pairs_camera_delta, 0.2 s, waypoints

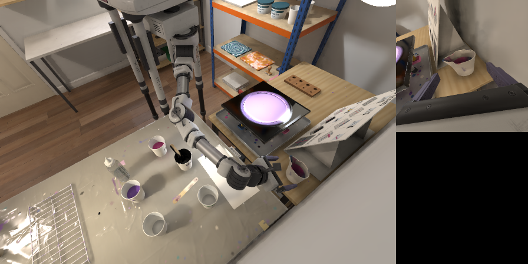R 329 153 690, 88 3 47, 29 75 -59, 110. Base. Camera 774, -9 -60 -79

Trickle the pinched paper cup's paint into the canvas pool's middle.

position x=-16 y=-7 z=-17 rotation rx=+0.1 ry=-0.1 rz=-0.1 | base forward=+0 left=+0 turn_left=+0.0
